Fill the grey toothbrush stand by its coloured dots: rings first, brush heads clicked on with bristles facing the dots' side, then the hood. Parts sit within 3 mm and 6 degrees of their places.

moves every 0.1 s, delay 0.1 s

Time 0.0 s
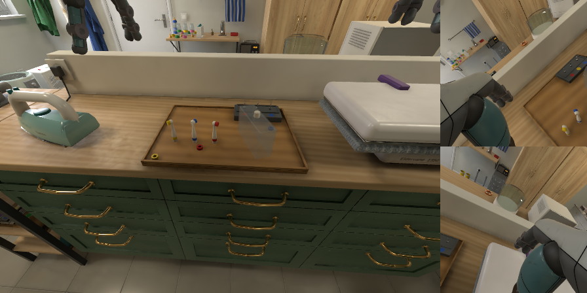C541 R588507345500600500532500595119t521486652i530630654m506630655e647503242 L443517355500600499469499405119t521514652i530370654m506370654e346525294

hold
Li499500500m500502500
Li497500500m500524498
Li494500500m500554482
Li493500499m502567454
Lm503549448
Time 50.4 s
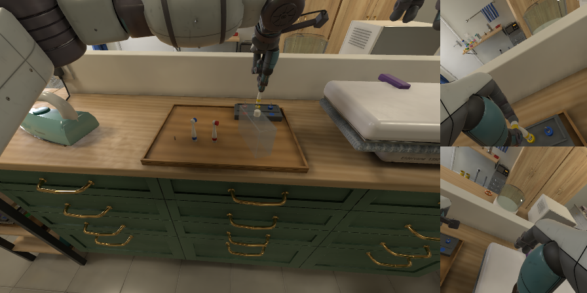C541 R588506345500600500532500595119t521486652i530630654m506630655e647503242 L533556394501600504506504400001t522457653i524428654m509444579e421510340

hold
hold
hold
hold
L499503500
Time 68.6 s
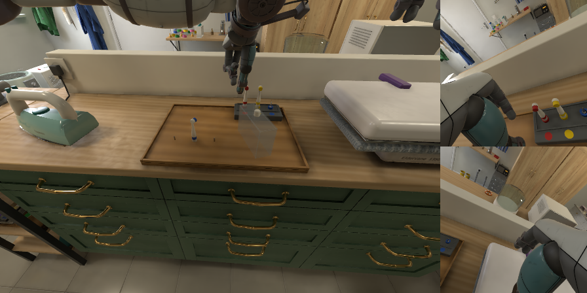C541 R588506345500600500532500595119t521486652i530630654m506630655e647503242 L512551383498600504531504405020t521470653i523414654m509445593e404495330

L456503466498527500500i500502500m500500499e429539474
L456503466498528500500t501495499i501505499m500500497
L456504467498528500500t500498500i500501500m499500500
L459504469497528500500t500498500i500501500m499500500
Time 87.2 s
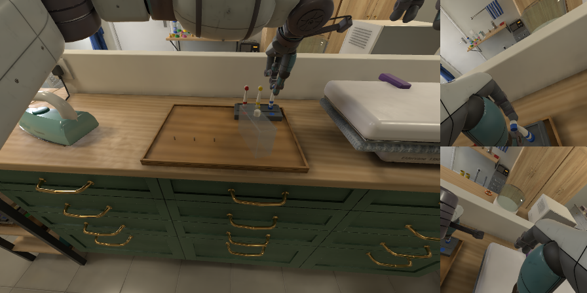C541 R588506345500600500532500595119t521486652i530630654m506630655e647503242 L544558393500600504513504401009t522463653i525422655m509444579e435498338

L501498499501512500500t500508501i498492500m499500508e488500499
L501498498501522500500t500511501i498489500m499499506
L502499496500530500500t500511500i498489499m500500503
L501501496500535500500t500512500i499489500m500500502e466513499
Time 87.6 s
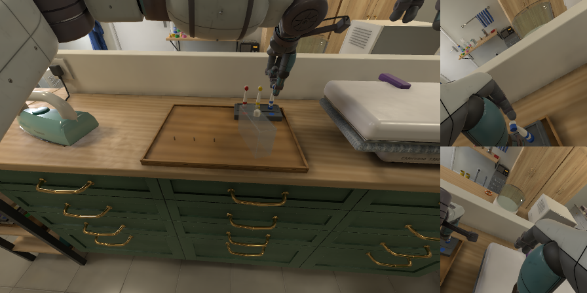C541 R588506345500600500532500595119t521486652i530630654m506630655e647503242 L545557392500600505497505400020t522470653i523414655m508446591e430499338

L502503496500537499500t500512500i499489500e468515499
L502504497500535499500t500511500i499490500e472518500
L502506497500530499500t500507500e479519501
L501508498500520499500e486515501
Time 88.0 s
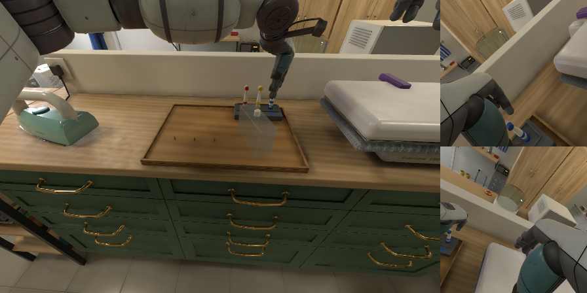C541 R588506345500600500532500595119t521486652i530630654m506630655e647503242 L546558390502600505451505413041t521484654i521400655m508446592e419504338

L501509499500512499500i500499500e492511501
L501508500
L500509500
L500510501
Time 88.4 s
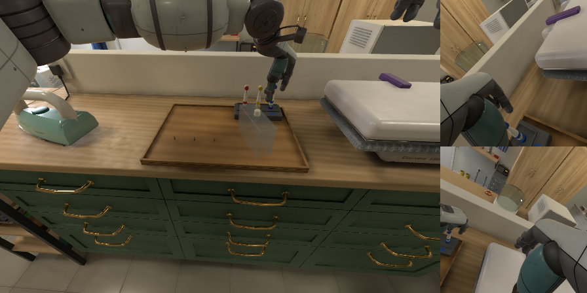C541 R588506345500600500532500595119t521486652i530630654m506630655e647503242 L546561390503600505434506425046t521488653i521397655m508446593e415508338

L500511501
L501513501499500500500
L501517502m500499503
L501519502
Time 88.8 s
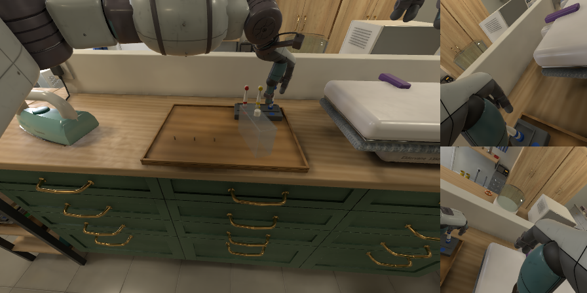C541 R588506345500600500532500595119t521486652i530630654m506630655e647503242 L546563390504600505434506425046t521488653i521397655m508446590e415510339

L501520502
L501518502m500499505
Lm500499506
Lm500499507
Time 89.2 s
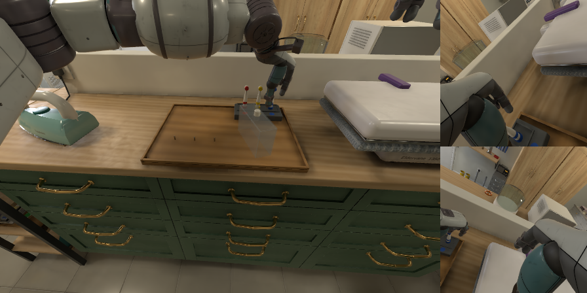C541 R588506345500600500532500595119t521486652i530630654m506630655e647503242 L547565391504600505434507425046t521488653i521397655m509446588e416511340

Lm500499508
hold
L499509501m499498509
L497498500m499498510e497495498
L497487499m499499510e498490497
L498478500m499499508e500488497
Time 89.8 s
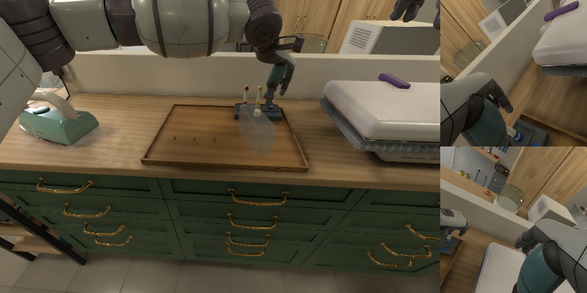C541 R588506345500600500532500595119t521486652i530630654m506630655e647503242 L547564390503600505434506425046t521488653i521397655m509445592e415510339

L497471495499501500500t500497500i500503500m500501498e497488496
L492469486500504500500m500501495e490488494
L484474475499510500500t500499500i500501500m501501494e479493492
L476483464499517501500t500499500i500501500e467501490
